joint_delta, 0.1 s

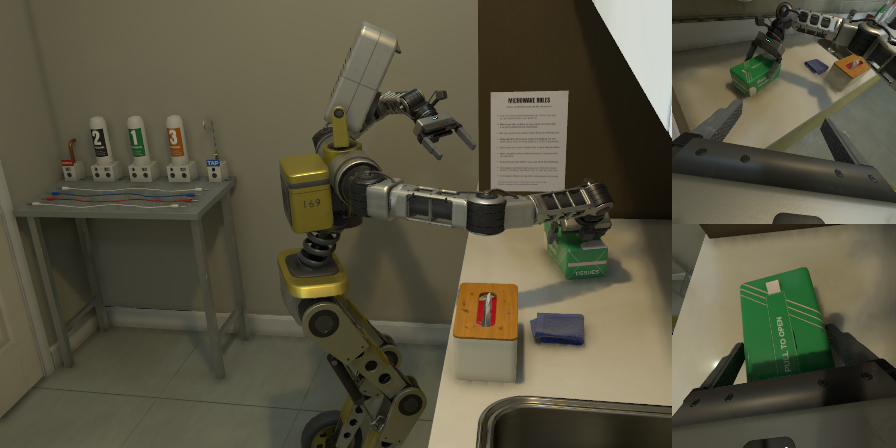R joints 89 49 -94 60 -47 73 -77, 569 -265 71, 12 66 -75, 98 -18 0, 110. L joints 100 52 -74 133 -87 45 21, 352 -1 260, 30 -81 -50, -94 -35 0, 110. Torso joints 360. Base. Camera -343 -1866 881, 17 91 -38, 97 -21 -8

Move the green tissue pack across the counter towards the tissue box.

R500500500500500500500497
